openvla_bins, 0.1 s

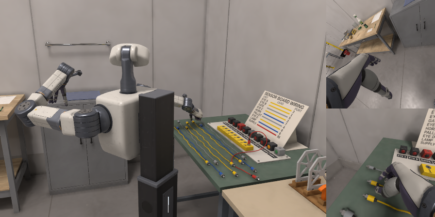R 228 76 2072, -15 64 76, 96 -8 26, 11, tips 15 28 124, 15 65 125, 6 44 74, -10 40 66, -21 39 60. L -592 -34 1612, 0 96 29, 80 17 -57, 96, tips 15 12 123, 21 -106 124, 4 -106 125, -13 -107 122, -28 -104 102. Base. Camera 710, 0 -96 -29

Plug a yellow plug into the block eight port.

128 130 134 128 128 128 32 128 128 128 128 128 128 128 128 128 128 128 128 128 128 128 128 128 128 128 128 128 255 128 128 128 128 128 128 128 128 128 128 128 128 128 128 128 128 128 128
